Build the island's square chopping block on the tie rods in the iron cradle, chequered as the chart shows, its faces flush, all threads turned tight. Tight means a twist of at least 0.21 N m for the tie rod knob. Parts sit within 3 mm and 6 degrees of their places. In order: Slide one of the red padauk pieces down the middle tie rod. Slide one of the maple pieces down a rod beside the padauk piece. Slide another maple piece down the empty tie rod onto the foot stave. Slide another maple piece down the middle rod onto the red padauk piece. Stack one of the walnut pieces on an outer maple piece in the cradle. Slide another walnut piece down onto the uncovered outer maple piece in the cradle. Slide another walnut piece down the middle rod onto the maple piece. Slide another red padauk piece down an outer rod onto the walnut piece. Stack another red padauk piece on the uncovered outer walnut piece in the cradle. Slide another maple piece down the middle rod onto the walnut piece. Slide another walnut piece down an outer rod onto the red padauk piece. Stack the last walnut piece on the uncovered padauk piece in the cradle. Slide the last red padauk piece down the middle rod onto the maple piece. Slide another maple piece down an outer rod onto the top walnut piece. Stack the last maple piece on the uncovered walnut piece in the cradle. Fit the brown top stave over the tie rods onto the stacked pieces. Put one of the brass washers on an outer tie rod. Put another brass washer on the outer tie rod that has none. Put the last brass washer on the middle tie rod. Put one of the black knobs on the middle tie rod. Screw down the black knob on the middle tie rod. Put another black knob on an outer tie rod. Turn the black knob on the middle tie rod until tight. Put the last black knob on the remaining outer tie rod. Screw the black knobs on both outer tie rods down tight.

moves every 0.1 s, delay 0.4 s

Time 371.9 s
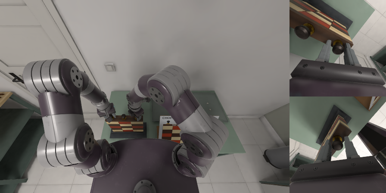C554 R485664325499600498574500433038e514551295 L442664326501600503408502460038e446544294 E500554

R501499499500523500462 L501499499500523500461
R501499499500546500500 L501499499500546500500
R501499498500554500500 L501499499500554500500
R501499498500554500500 L502499499500554500500
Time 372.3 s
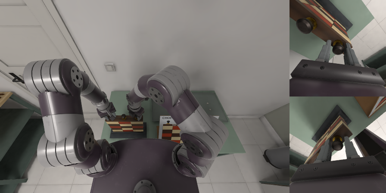C554 R485664325499600499580500440038e514551295 L442664326500600503413502451038e446544295 E500554

R501499498500554500500 L502499499500554500500
R501499498500553500500 L502499499500553500500
R501499498500553500500 L502499499500554499500
R501499498500554500500 L503499499500554499500
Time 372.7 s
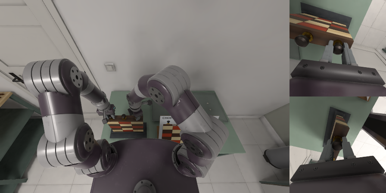C554 R485664325499600499546500411028e514551295 L442664326501600502400502494028e446544294 E500554

R501499497500554500500 L503499499500553499500
R501499497500554500500 L502499499500553499500
R501499498500554500500 L502499500501554500500
R501499498500553500500 L502499500501554500500
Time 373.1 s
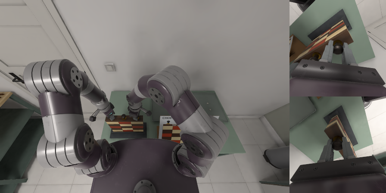C554 R485664325499600500457500410028e514551294 L442664325502600500435501576027e446545295 E500554

R501499498501553500500 L502499500501554499500
R501499498501553500500 L502499500501553499500
R501499497500554500500 L502499499501553500500
R501499497500550500500 L502499499501550499500
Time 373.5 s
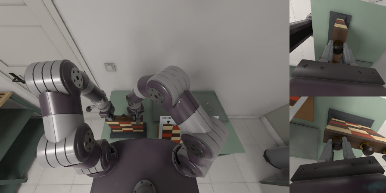C554 R485664325500600501405500470028e514551294 L442665325502600498512502599027e446545295 E500554

R501499497500531500500 L502499499500532499500
R500499498500507500511 L503499499500507499511
R500499498500479500500 L503499500501478500500
R501499498500456500500 L502499499501456500500
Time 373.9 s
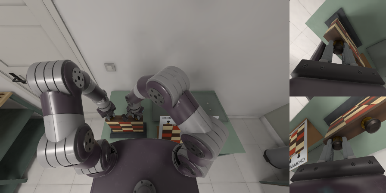C554 R485664325501600501413500549028e514551294 L442665325500600497580502560027e446545295 E500554

R501500498500447500500 L501499498500448500500
R501500499500446500500 L501499499500446500500
R501499499499446500500 L501500499500446500500
R501499499500447500500 L501499499500447500500
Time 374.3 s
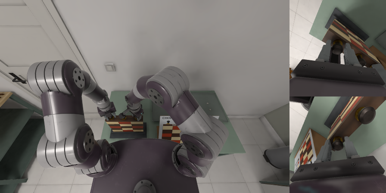C554 R485664325501600501420500560038e513551294 L442665326500600497588502548038e447545295 E500554

R501499499500446500500 L501499499500446500500
R501499499500446500500 L501499499500447501500
R501499499500446500500 L501499499499447501500
R501499499500447500500 L501499499500447500500
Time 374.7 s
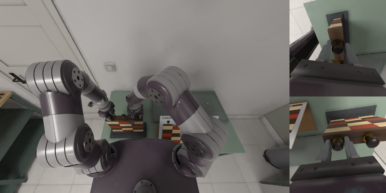C554 R485664325500600501401500484039e514551294 L442665326502600498525501597038e446545295 E500554

R501500499500447500500 L501499499500446500500
R501500499501446500500 L501499499500446500500
R501499499501446500500 L501499499500446500500
R501499499500447500500 L501499499500447500500
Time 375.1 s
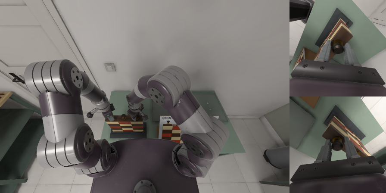C554 R485664325499600500445500416039e514551294 L442664326502600500447501585038e446545295 E500554

R501499499500446500500 L501499499500447501500
R501499499500450500500e497498503 L501499500500450501500e502499499
R501499499500469500500 L501499500500468500500
R501500499500493500461 L500500499500493499461
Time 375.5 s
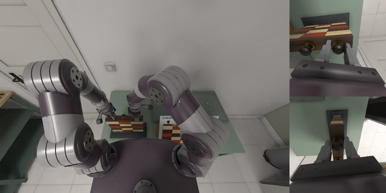C554 R485664325499600500524500403039e514551294 L442664326502600502402502518038e446544294 E500554

R501500499501521500500 L501500498500521500500
R501499499501544500500 L501499499500543500500
R501499499500553500500 L502499499500553500500
R502499499500553500500 L502499499500555500500
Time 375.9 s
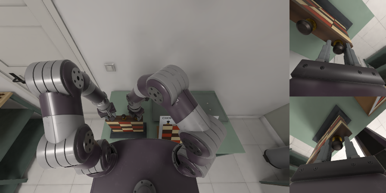C554 R485665325499600498579500439039e513551295 L442665326500600502412501453038e446545294 E500554

R502499500500553500500 L502499499500554500500
R503499498500554500500 L502499500501554500500
R503499497500554500500 L502499500501554499500
R502499497500554500500 L503499500500554499500
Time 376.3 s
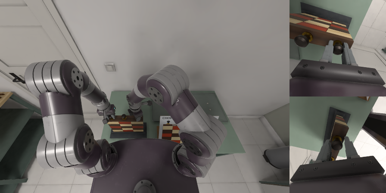C554 R485665325499600500546500411039e514551295 L442665326501600502400502493027e446545295 E500554

R502499497500553500500 L503499500500554500500
R502499497500554500500 L503499500501554500500
R502499497500554500500 L503499500501554500500
R502499497500554500500 L502499500501554500500
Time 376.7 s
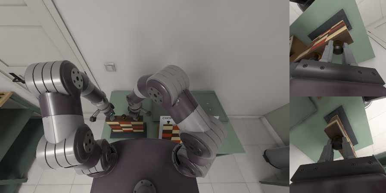C554 R485665325499600501467500406027e514551295 L442665325502600500428501569027e446545294 E500554

R501500497500554500500 L502499500501555499500
R501500497500554500500 L501499500501556499500
R501500496500554500500 L500498501501555500500
R500500496500550500500 L500498501501551500500
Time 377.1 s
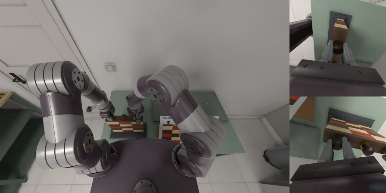C554 R485665325500600501405500470027e514551294 L442665325502600498510502599028e446546295 E500554

R500500497500531500500 L501498501501532500500
R500500497500507500511 L502498501501508500510
R500500497500479500500 L502498501501480500500
R500499497500456500500 L501499499500458500500
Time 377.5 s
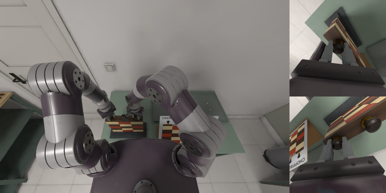C554 R485665325501600501413500549027e513551295 L442665325500600497580502560029e446546295 E500554

R500499498500447500500 L501500499500448500500
R501499499500446500500 L501499499500446500500
R502499499499447500500 L501499499500447500500
R501499499499446500500 L501499499500447501500
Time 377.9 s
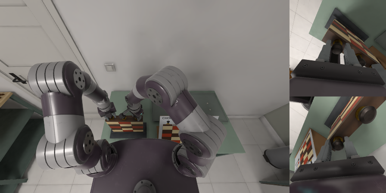C554 R485665325501600501420500561038e513551295 L442665326500600498587501549038e446546295 E500554

R501500499500446500500 L501499499500447501500
R501500499500447500500 L501499499500447500500
R501499499500447500500 L501499499500446500500
R501499499500446500500 L501499499500446500500
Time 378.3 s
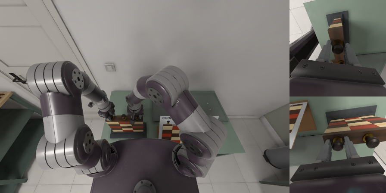C554 R485665325500600501401500484038e513551294 L442665326502600498525501597038e446546295 E500554

R501499499500446500500 L501499499500446500500
R501499500500446500500 L501500499500447500500
R501499500500447500500 L501500499500447500500
R501500499500447500500 L501499499499447500500
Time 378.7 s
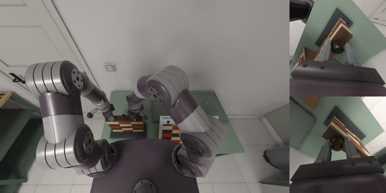C554 R485665325499600501444500417038e513551295 L442665326503600500446501584038e446545295 E500554

R501500499500446500500 L501499499500446500500
R501499499500450501500 L501499499500450501500
R501499499500469501500 L501499499500470500500
R501499499501490500500 L501499499500490500500
